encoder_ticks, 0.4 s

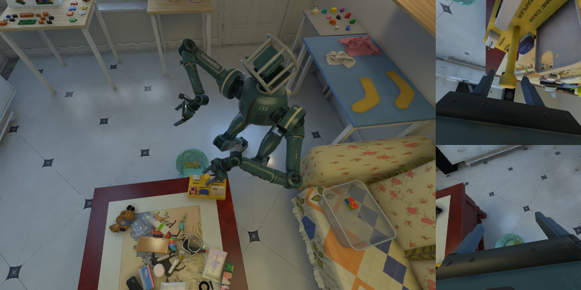R joints -29 130 34 138 68 -86 -58, 410 -332 748, 52 -53 -67, -71 -71 1, 110. L joints 72 36 -71 108 -129 65 39, 554 49 679, 60 -38 -70, 53 85 -1, 57. Torso joints 65. Base. Camera 864 367 1738, -41 -33 -85, -67 74 3
1716,3531,2430,3617,2826,1073,1385,110,2871,2455,1240,3272,585,2791,2496,57,65,0,0,2048

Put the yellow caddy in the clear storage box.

1716,3531,2430,3617,2826,1073,1385,110,2869,2455,1240,3275,578,2790,2503,14,65,0,0,2048
